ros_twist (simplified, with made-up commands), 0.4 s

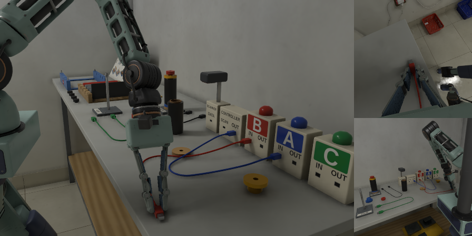R 400 -171 874, 5 -41 -91, -99 -12 0, 16. Base. Camera 330 -764 1244, 18 94 -29, 98 -19 0

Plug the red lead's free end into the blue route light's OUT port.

twist: {linear: {x: 0.040, y: -0.007, z: 0.183}, angular: {x: 0.01, y: 0.01, z: 0.49}}
gripper: {position: 0.000}
cmd_vel: {linear: {x: 0.000, y: 0.000}, angular: {z: 0.000}}
